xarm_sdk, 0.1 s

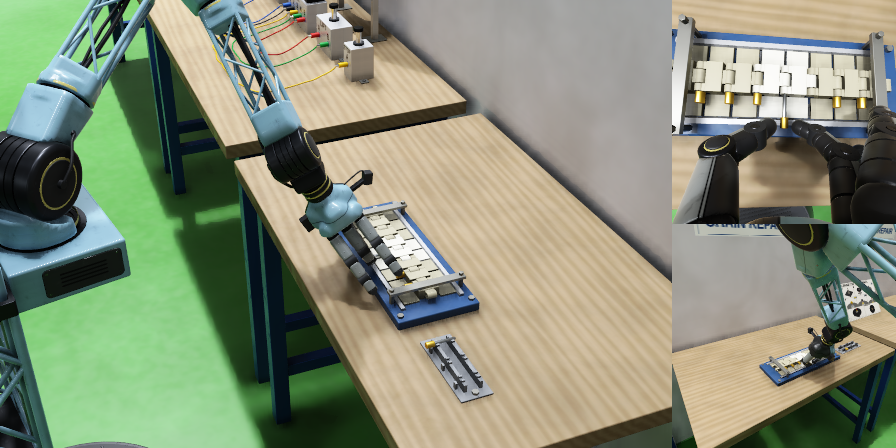R 638 -161 50, 47 -14 -87, -21 -98 4, 19, tips 0 -22 175, 30 113 166, 0 21 178, -30 111 168. Base. Camera -204 -1475 1138, 43 72 -55, 85 -52 -2
arm.set_servo_cartesian([637.8, -160.6, 50.3, 177.1, -29.3, -10.9])
arm.set_gripper_position(108)
arm.move_thumb(0.0, -22.1, 175.2)
arm.move_index(30.3, 113.3, 166.4)
arm.move_middle(0.0, 20.5, 177.7)
arm.move_ring(-30.3, 110.5, 167.9)
base.move(0.0, 0.0, 0.0)

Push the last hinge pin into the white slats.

arm.set_servo_cartesian([626.9, -158.7, 51.3, 177.5, -28.6, -11.8])
arm.set_gripper_position(112)
arm.move_thumb(0.0, -22.7, 175.7)
arm.move_index(30.3, 122.3, 158.9)
arm.move_middle(0.0, 20.1, 177.6)
arm.move_ring(-30.3, 122.5, 158.5)
base.move(0.1, 0.0, 0.0)
